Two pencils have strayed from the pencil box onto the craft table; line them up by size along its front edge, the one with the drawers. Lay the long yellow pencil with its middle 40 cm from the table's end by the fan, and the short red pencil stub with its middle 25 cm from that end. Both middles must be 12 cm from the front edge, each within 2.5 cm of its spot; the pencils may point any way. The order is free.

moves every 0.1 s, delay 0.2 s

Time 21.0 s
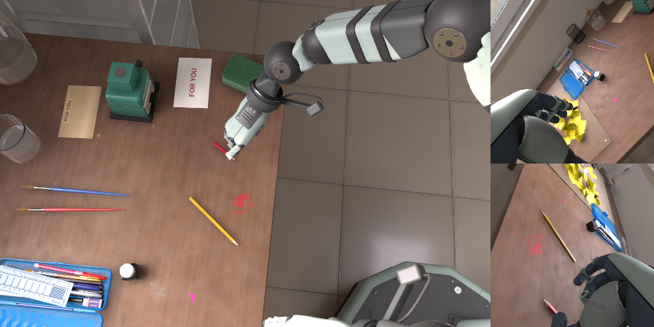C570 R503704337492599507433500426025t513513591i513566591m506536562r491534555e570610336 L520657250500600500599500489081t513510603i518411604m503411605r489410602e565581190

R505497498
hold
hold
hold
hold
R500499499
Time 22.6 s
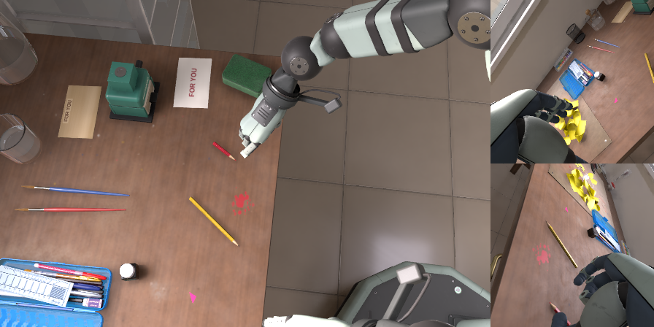C570 R507702337492599507433500426025t513513591i513566591m506536563r491534555e572608336 L520657250500600500599500489081t513510603i518411604m503411605r489410602e565581190

done
